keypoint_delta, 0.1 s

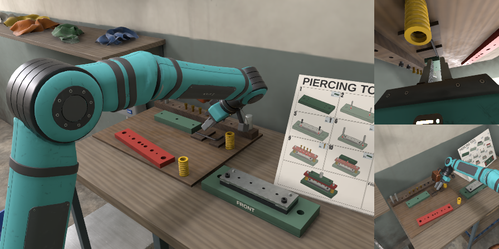R 37 505 993, -49 74 45, -68 0 -74, 18. Base. Camera 572, -3 45 89, 100 6 0

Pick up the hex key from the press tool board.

R500514500 B500500500
